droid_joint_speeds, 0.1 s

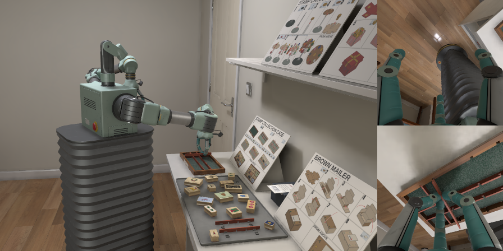R joints 76 13 -83 72 -139 108 14, 570 -50 868, 0 0 -100, -99 -17 0, 1, tips 0 -6 147, 10 7 147, -7 4 146. L joints 110 73 -78 134 -115 137 -27, 303 332 1114, 0 -1 -100, 76 -65 0, 142, tips 0 82 147, 71 -41 147, -71 -41 147. Torso joints 377. Base. Camera -599 -1502 1507, 57 78 -25, 81 -58 2

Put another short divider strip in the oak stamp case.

[0.00, 0.00, 0.00, 0.00, 0.00, 0.00, 0.00, 1.00, 0.000, 0.000, 0.000, 0.000, 0.000, 0.000, 0.000, 0.000, 0.000, 0.00, 0.00, 0.00, 0.00, 0.00, 0.00, 0.00, 0.00, 0.000, 0.000, 0.000, 0.000, 0.000, 0.000, 0.000, 0.000, 0.000, 0.000, 0.000, 0.000, 0.00]
